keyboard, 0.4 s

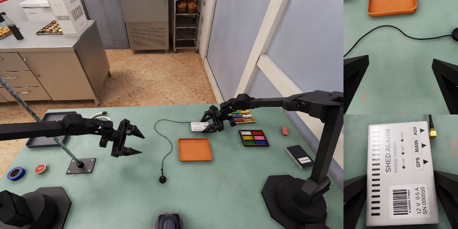R 167 656 523, -59 81 -1, -1 0 100, 59. L -133 572 360, 71 70 6, -5 15 -99, 64. Head -3 47. Camera 668, 0 73 68, 100 0 0

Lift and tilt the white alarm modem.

R> a11 r31 s14 i5 q6 j2 x10 L> d18 r9 w5 k8 q5 l1 x37
